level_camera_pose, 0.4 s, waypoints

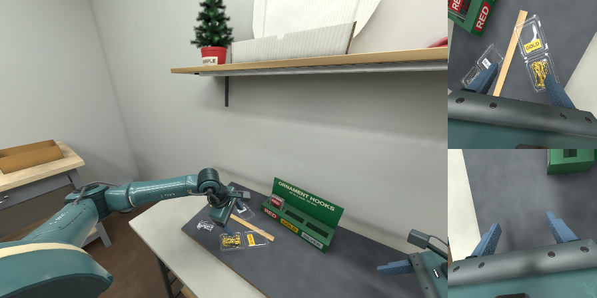R 390 447 185, -40 87 29, 59 0 81, 82. L 40 445 380, 40 90 16, -42 34 -84, 85. Base. Camera 548, 0 41 91, 100 0 0
R598612296460587529559500581082 L510611345540590516458534416085 B500500500

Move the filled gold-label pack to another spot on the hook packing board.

L500617339547588507501508400085
